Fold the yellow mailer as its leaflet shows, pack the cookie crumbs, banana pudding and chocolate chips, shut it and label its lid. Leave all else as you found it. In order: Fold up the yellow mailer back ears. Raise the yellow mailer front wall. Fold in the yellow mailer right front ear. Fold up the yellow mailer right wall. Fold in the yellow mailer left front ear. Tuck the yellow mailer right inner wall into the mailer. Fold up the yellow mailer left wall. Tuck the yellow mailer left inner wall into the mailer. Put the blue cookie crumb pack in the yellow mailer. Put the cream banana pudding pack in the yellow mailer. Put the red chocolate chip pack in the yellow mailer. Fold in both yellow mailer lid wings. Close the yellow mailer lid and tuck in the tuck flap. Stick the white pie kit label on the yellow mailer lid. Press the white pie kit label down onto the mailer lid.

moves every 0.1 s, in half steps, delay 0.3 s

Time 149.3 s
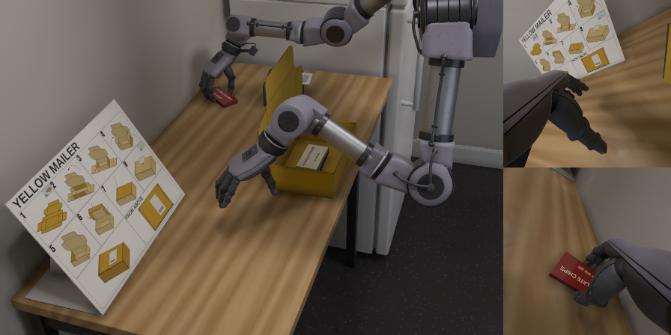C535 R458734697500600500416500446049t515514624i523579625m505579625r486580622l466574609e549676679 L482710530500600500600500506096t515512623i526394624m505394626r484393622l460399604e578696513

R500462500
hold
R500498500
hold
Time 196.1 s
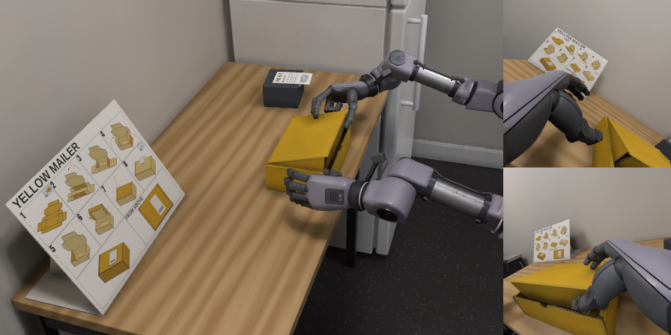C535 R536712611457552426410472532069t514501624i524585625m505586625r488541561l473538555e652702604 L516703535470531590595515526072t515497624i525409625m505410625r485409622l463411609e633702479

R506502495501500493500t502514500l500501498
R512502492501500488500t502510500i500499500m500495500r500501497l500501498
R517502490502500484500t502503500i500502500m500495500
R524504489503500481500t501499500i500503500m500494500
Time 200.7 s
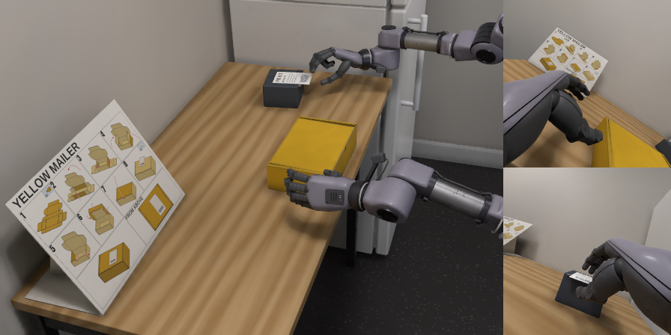C535 R534716684421556475440421514032t515524625i523571625m505572625r489540566l473538560e646682651 L516703535470531590595515526072t515497624i525409625m505410625r485409622l463411609e633702479

R482504504t500505500i500495500m500496500
Rt500505500i500495500m500496500
Rt500504500i500495500m500496500
Rt500505500i500495500m500496500 L500500500
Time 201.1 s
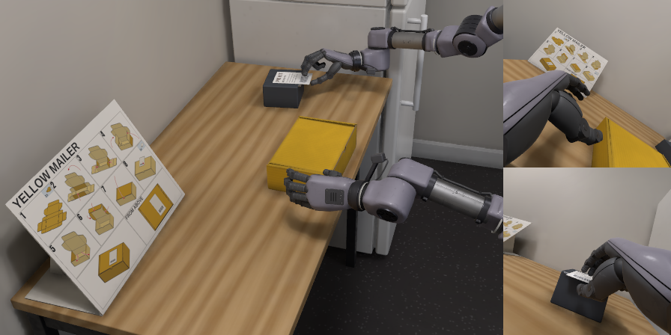C535 R527718685421556474440421514022t515529625i522565625m505567625r489540566l473538560e636676652 L516703535470531590595515526072t515497624i525409625m505410625r485409622l463411609e633702479

Rt500505500i500495500m500496500
Rt500505500i500495500m500496500
Rt500505500i500495500m500495500
Rt500505500i499495500m500495500
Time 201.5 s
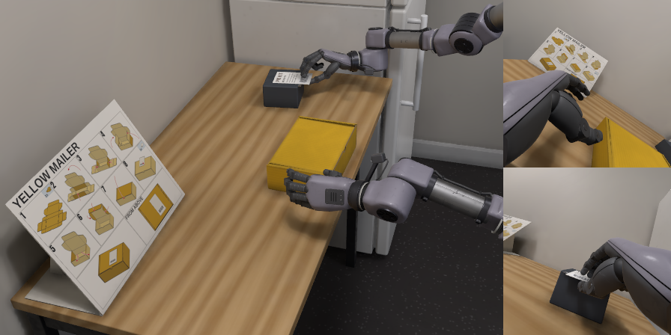C535 R527718685421556474440421514010t515534625i521558625m505562625r489540566l473538560e636676652 L516703535470531590595515526072t515497624i525409625m505410625r485409622l463411609e633702479

Rt500501500i500498500m500499500
Rt500506497i500497498m500498498r500500499l500500499
R500502500500500500500t501512495i500495497m500495497r500500497l500500497
Rt501514495i499493497m500493497
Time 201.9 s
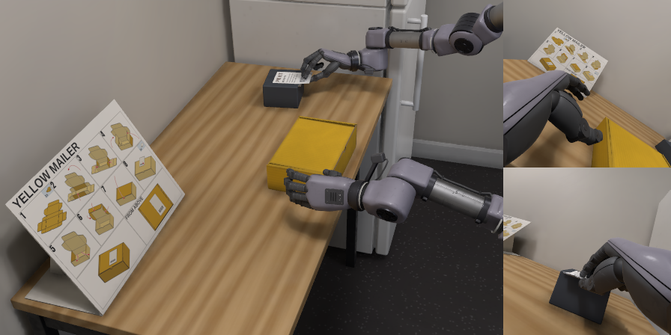C535 R527718686421556475440421514003t515538625i521554626m505558626r489540566l473538560e636676652 L516703535470531590595515526072t515497624i525409625m505410625r485409622l463411609e633702479

R502500499t501511496i499492497m500493497r500500497l500500497
R502498499r500500497l500500498
R504496498t501509497l500500498
R504494500r500500497l500500498
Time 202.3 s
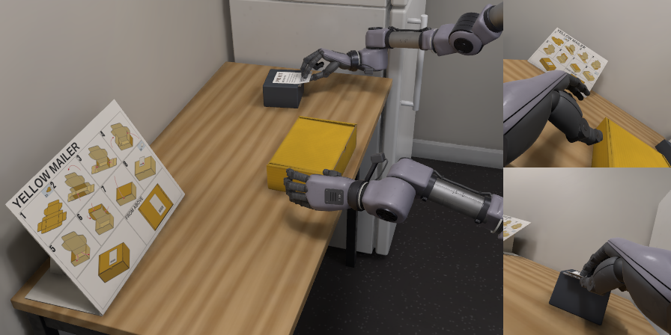C535 R527717685421556475440421514000t515542623i521554625m505558625r489540563l473538556e636676652 L516703535470531590595515526072t515497624i525409625m505410625r485409622l463411609e633702479

R506492499i499491497l500501498
R509488500t502510496r500501497l500501498
R511482500t502508497i499492497m500497499r500501497l500501498
R510476498t502506498i499494497m500498499l500501498
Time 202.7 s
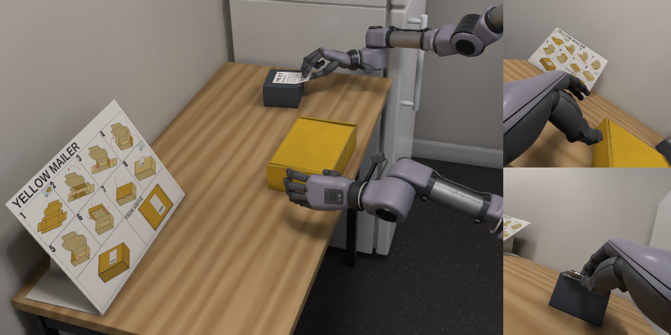C535 R527716685421556474440421514000t515543623i521553625m505556624r489540560l473538554e638678652 L516703535470531590595515526072t515497624i525409625m505410625r485409622l463411609e633702479

R514470496r500501498
R522466495l500501499
R534460493r500502499
R542460490
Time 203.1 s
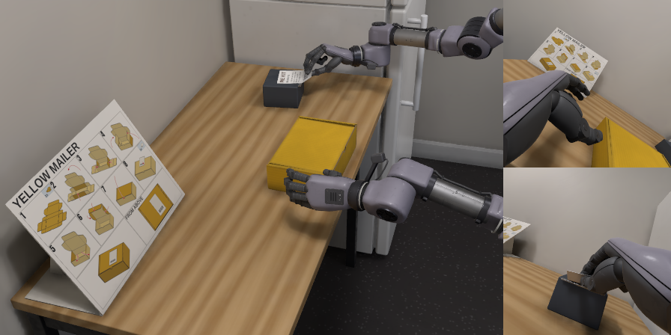C535 R530712685421556475440421514000t515542623i521553625m505556624r488541556l472539551e645681652 L516703535470531590595515526072t515497624i525409625m505410625r485409622l463411609e633702479

R545464488
R545470488
R539478489
R530488493
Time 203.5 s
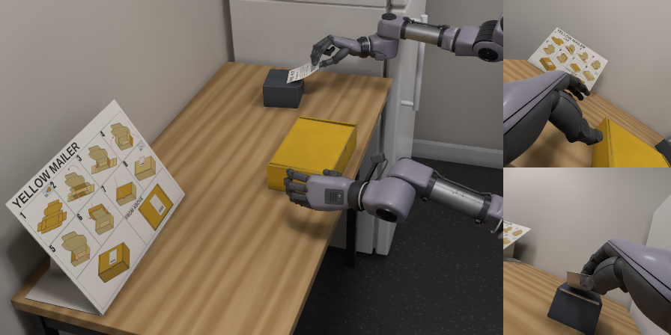C535 R537705684421556475440421514000t515542623i521553625m505556624r488543555l472540551e658683653 L516703535470531590595515526072t515497624i525409625m505410625r485409622l463411609e633702479

R514494496
R504498498
hold
hold
